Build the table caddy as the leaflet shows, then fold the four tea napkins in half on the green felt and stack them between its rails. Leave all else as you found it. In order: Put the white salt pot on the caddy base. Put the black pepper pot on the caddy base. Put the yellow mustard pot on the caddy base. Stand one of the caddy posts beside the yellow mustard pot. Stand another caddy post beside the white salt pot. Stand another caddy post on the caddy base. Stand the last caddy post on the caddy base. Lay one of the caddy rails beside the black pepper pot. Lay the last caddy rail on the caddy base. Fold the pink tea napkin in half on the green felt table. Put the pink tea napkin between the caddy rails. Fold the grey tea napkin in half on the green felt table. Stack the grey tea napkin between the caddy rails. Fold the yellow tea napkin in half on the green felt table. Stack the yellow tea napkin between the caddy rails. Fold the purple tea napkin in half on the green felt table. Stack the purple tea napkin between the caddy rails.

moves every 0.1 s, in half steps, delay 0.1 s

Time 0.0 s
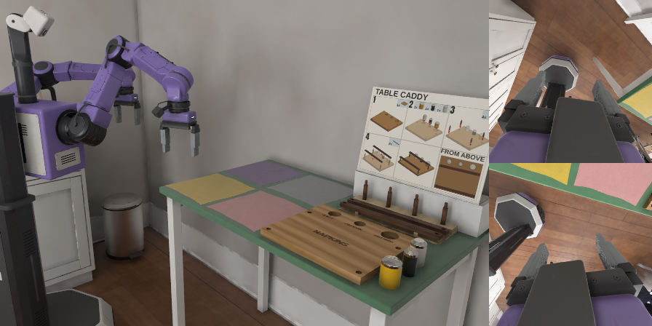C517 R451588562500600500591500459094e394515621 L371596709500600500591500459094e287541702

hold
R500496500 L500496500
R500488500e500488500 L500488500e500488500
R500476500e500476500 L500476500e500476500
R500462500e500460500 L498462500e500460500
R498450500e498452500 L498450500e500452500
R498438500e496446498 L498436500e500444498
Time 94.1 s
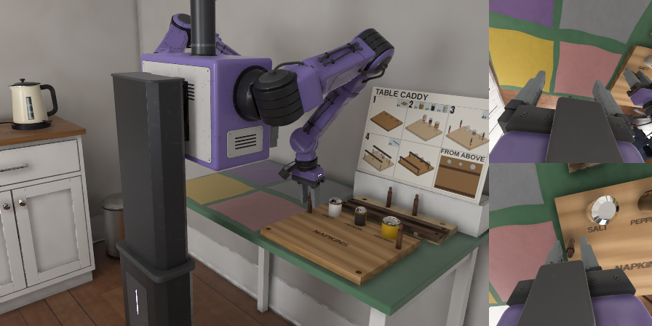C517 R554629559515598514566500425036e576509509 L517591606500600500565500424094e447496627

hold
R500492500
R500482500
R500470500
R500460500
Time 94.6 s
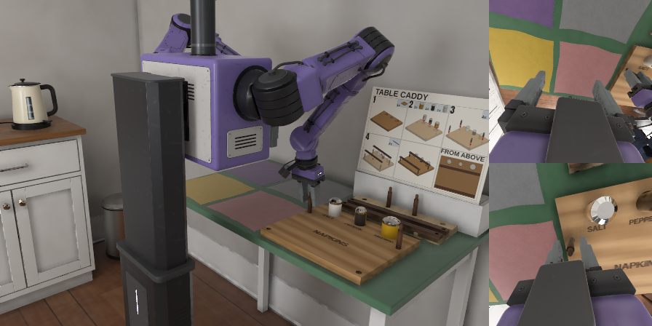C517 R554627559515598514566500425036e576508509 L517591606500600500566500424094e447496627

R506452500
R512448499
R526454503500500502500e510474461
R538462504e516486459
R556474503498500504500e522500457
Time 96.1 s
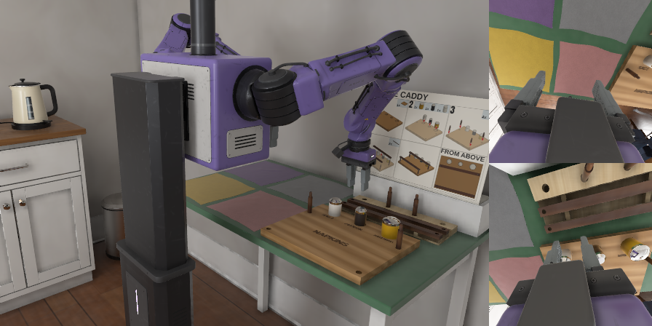C517 R594616562509599509567501425039e585510490 L517591606500600500566500424094e447496627

R587508507
R577512510498500502500
R569518514498500502500
R557524519
R547530522
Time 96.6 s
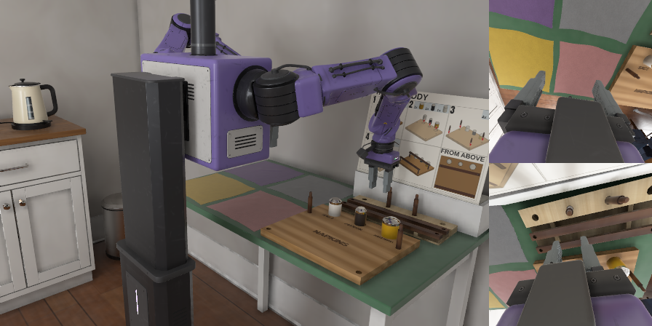C517 R612618564506600506567501426039e587519492 L517591606500600500566500424094e447496627

R537534522
R529534523
R525532521
R521528519
R517522517
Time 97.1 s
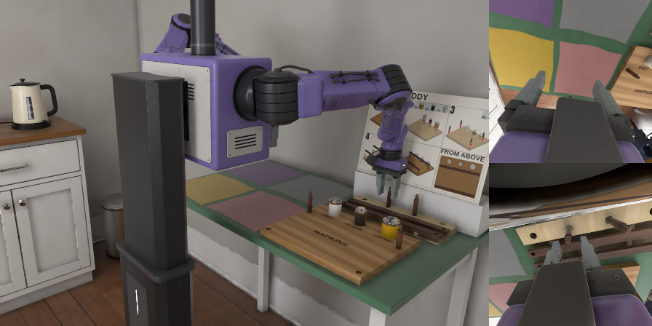C517 R619625569505600506567501425039e586529499 L517591606500600500565500424094e447496627

R515518513
R511512509
R508508506
hold
R502502502
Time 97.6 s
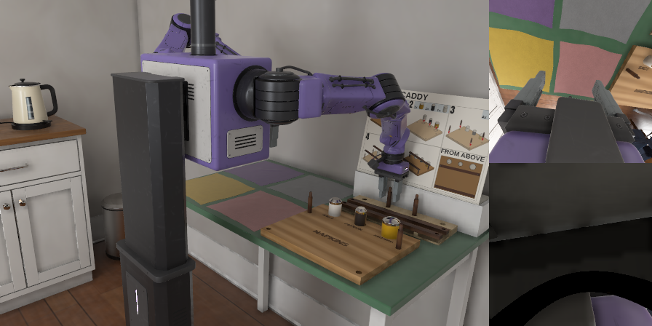C517 R622629572506600506567501425039e584534503 L517591606500600500565500424094e447496627

R500500502
hold
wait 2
R500500500500500500486
hold
R498500500
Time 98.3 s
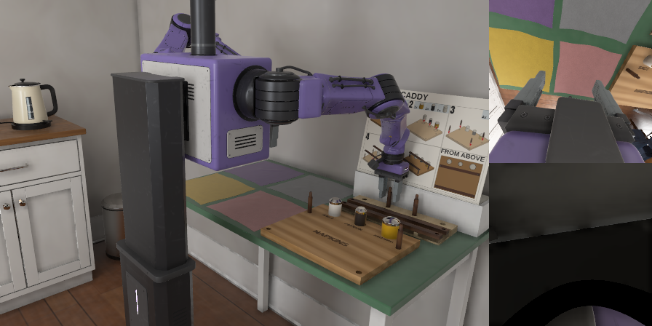C517 R622629572506600506567501425037e583534503 L517591606500600500566500424094e447496627

hold
R500500500500500500475
R500500500
R500500500
hold
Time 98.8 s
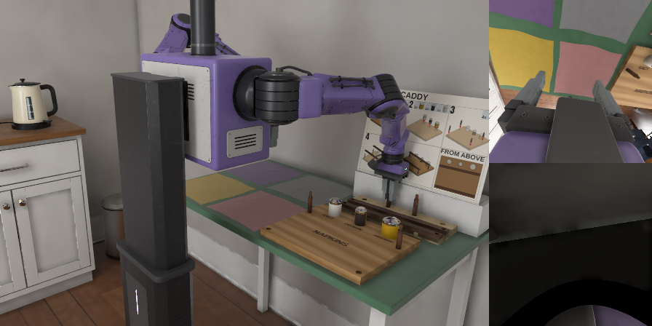C517 R622629572506600506567501425012e583534503 L517591606500600500566500424094e447496627

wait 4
R500496500
R500492500
R500486500
R498480500e503488490
R498472498e507486488
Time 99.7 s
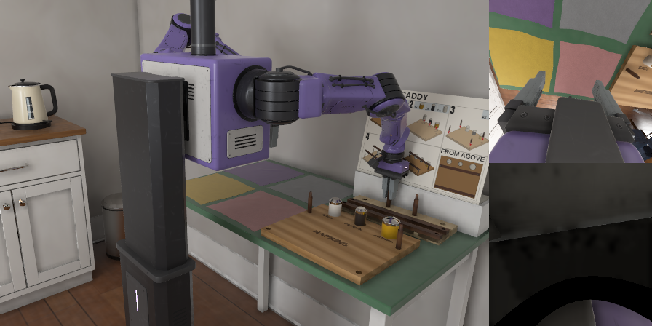C517 R622627572506600506567501426012e584534503 L517591606500600500566500424094e447496627

R496464496
R492456492
R485452489
R473450483498500498500
R461452476
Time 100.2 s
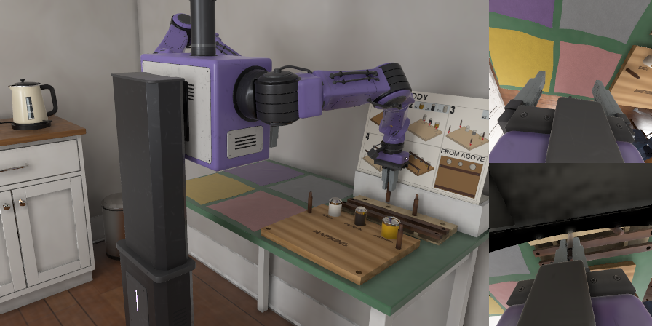C517 R620619571506600506567501426012e585528499 L517591606500600500565500424094e447496627

R448456471
R438460465e508448454
R430464462
R422468460
R418474460
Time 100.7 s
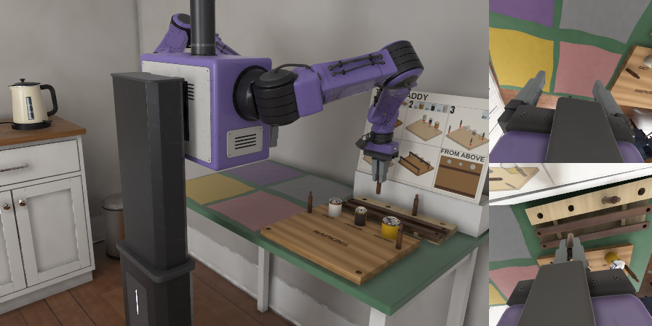C517 R608610564507600506567499426012e587515490 L517591606500600500566500424094e447496627

R414480458
R414484460e494462466
R414488458
R414494458
R414498458
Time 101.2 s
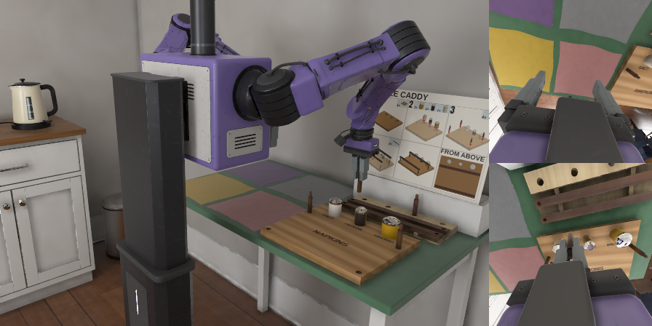C517 R590606555507600506567499426012e586505482 L517591606500600500566500424094e447496627

R412500461e489472487
R410500461e489476491
R410502461
R412504461
R412508463e489478511
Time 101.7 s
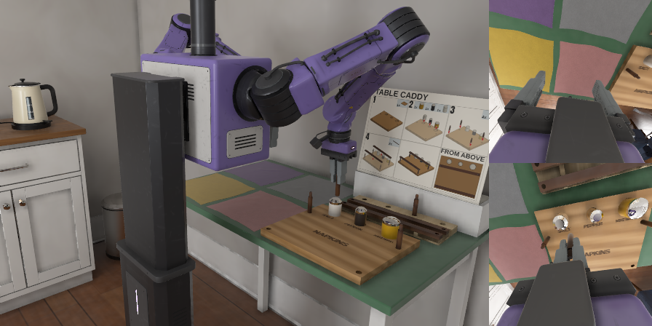C517 R570606546507600506567499426012e583498480 L517591606500600500565500424094e447496627

R412512465
R412518467
R412522469e486492539
R412526471e486498547
R412528473e485504557
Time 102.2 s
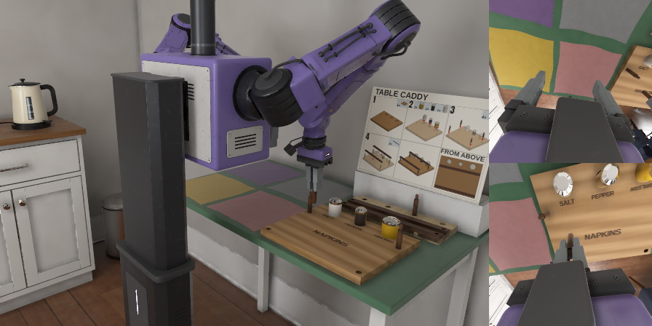C517 R551609538507600505567499425012e580494485 L517591606500600500566500424094e447496627

R412530473e483508565
R412530473e482514569
R410530473e480522571
R414530472
R423530476
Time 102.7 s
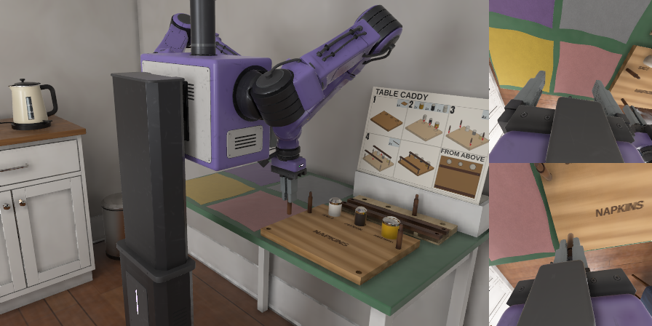C517 R532616532507600505567499425012e576496499 L517591606500600500566500424094e447496627

R435530479
R449528485
R463524488
R480518493
R490514497
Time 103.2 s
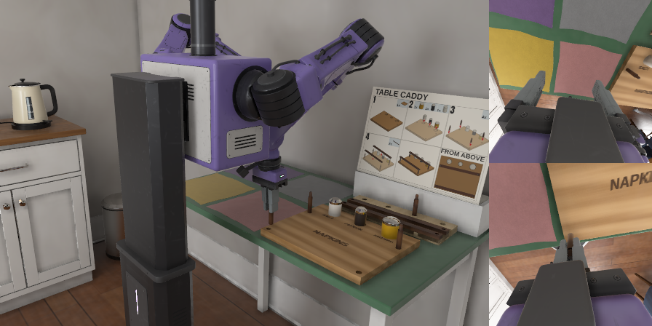C517 R520622528507600505567499426012e571503513 L517591606500600500565500424094e447496627

hold
hold
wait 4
R500502498
R500504498
R498506498
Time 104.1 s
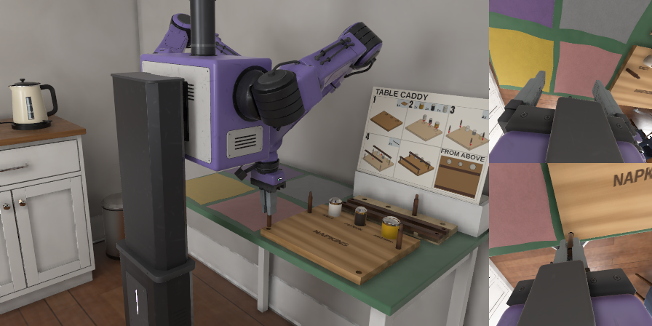C517 R519623528507600505567499426012e570505514 L517591606500600500566500424094e447496627

R500506500
R500506500
R500508500
R500508498
R500508498
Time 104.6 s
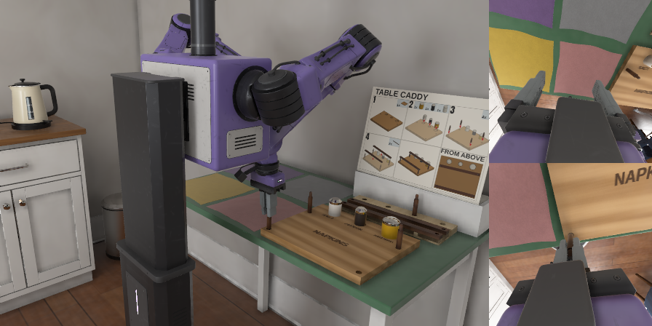C517 R519624528507600505567499425012e570507515 L517591606500600500566500424094e447496627

R500508500
R500510500
R500510500
R500510500
R500510500
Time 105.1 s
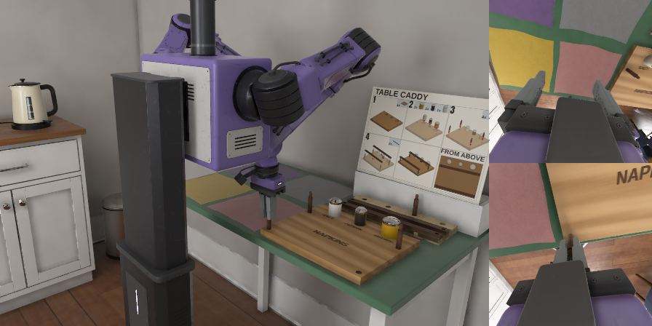C517 R519627528507600505567499426012e570509516 L517591606500600500566500424094e447496627

R500510500
R500510500
R500510500
R500510500
R500500500
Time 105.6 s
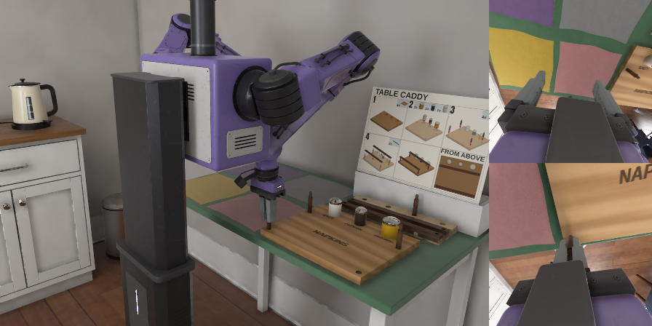C517 R519629528507600505567499425012e570511517 L517591606500600500566500424094e447496627

hold
hold
hold
hold
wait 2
R500502500
